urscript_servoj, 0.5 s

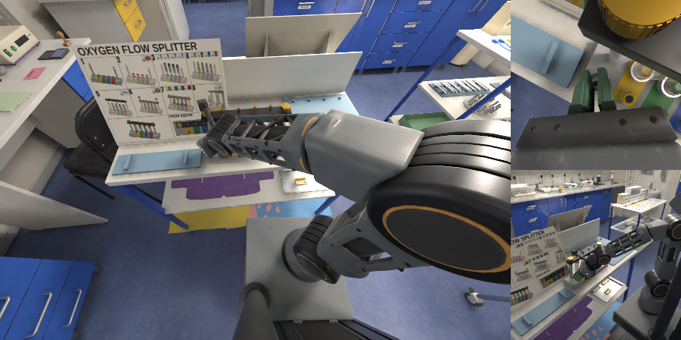R joints -47 -6 128 -15 19 18, 363 301 69, 49 41 -77, 65 -76 1, 9. Torso joints 302. Base. Camera 8 166 495, 52 -1 -86, -1 -100 0
servoj([-0.8184, -0.1066, 2.2391, -0.2559, 0.3264, 0.3218])
rq_move(230)
set_torso([0.302])
set_base([0.000, 0.000, 0.0000])

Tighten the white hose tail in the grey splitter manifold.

servoj([-1.0184, 0.0113, 2.1135, -0.8531, 0.7559, 1.4890])
rq_move(255)
